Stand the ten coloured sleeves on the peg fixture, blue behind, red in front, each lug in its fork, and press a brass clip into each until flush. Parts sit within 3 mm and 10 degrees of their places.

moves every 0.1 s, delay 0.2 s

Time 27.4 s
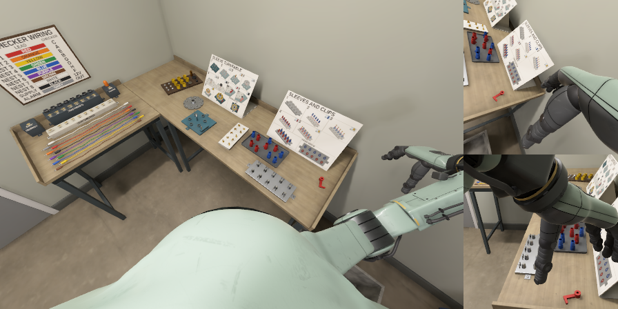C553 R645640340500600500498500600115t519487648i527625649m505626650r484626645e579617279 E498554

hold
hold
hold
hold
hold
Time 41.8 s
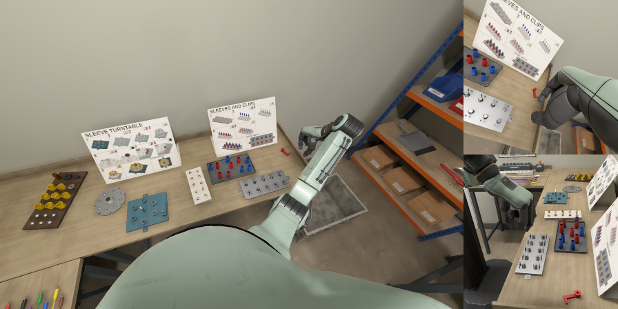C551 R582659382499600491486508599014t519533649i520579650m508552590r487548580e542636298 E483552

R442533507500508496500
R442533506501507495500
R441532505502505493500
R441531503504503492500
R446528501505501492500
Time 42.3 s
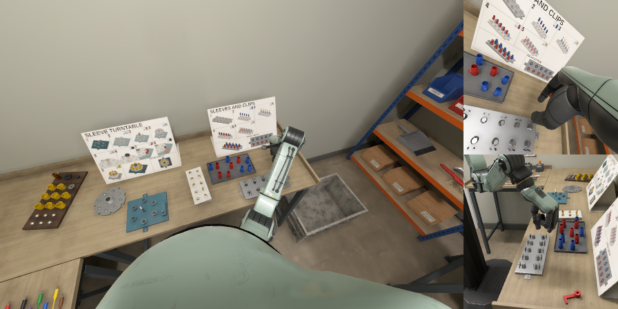C551 R551678387505599490502510599014t519533649i520579650m508552590r487548580e518651291 E483552

R453524500505500493500
R464517500504499495500
R476512499503499496500
R489506499
hold
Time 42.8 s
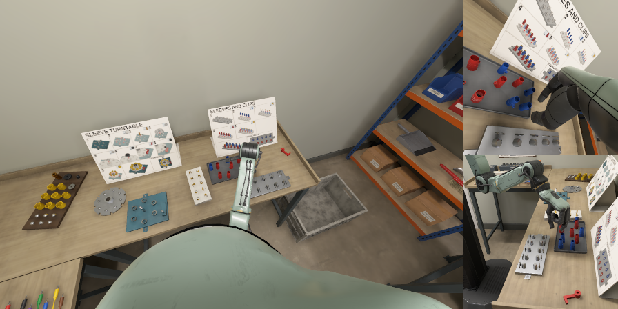C551 R524692389519598497505502600014t520533649i520579650m508552590r487548580e502659279 E483552

hold
hold
hold
R501497506499496502500
R503495513497490504500
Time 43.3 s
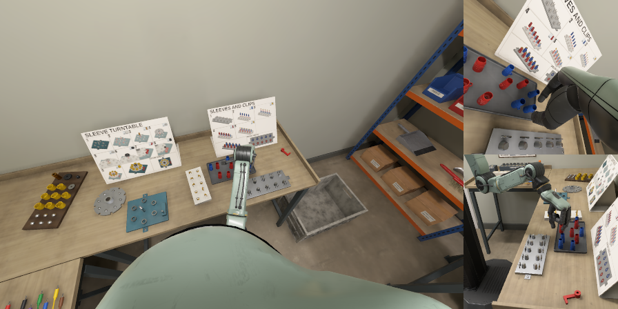C551 R521693388521598499505500600014t520533649i520579650m508552590r487548580e501659277 E483552

R506497523496482507500
R509500531497476510500
R510502531500475511500
R509503527503477511500
R506507519503483509500
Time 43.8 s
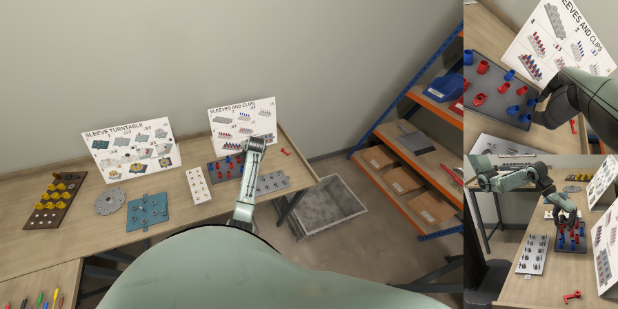C551 R523692398511599498479505598014t520533649i520579650m508552590r487548580e507654289 E483552

R504511510503491505500
R501511504502496503500
R500506501501499501500
R500501500
hold
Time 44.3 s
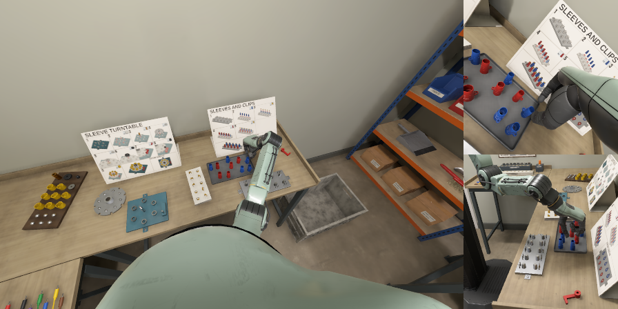C551 R525697407498600502454497589014t520533649i520579650m508552590r487548580e516646300 E483552

hold
R499504500
R498512501
R498517501
R498518500
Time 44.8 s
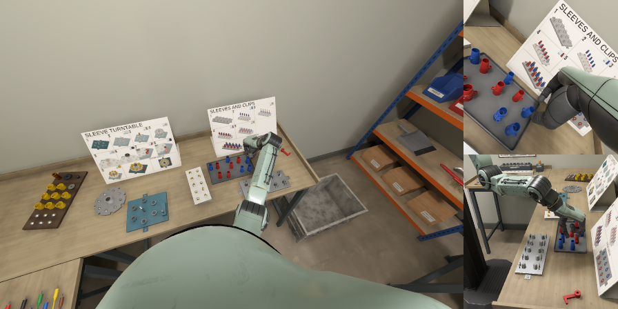C551 R525698407498600503454497589014t520533649i520579650m508552590r487548580e516646300 E483552

R499516500
R500514499
R500509500
R500504500
hold
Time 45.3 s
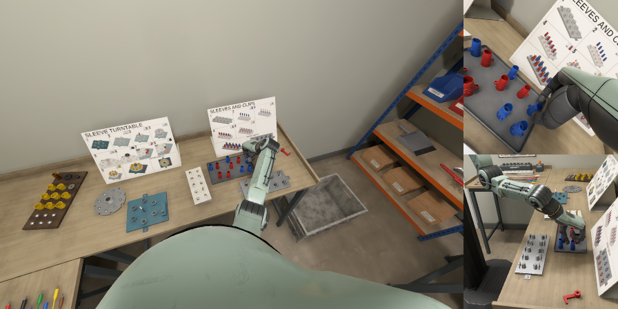C551 R524707407498600503454497589014t520533649i520579650m508552590r487548580e516646300 E483552

hold
Rt500503500i500499500
Rt500506500i501496500
Rt500506500
R499500500t500505500i500496500
Rt500504500i500496500
